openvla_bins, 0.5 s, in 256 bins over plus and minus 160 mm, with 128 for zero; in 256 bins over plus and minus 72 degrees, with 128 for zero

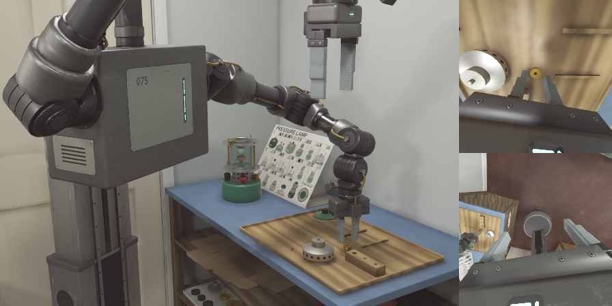R 160 -103 782, 2 97 23, -53 21 -82, 110. L 348 247 1493, 2 97 23, 96 -8 27, 32. Base. Camera 639, -2 -97 -23

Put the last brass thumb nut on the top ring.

128 128 128 128 128 128 255 129 141 131 128 128 128 75 128 128 128
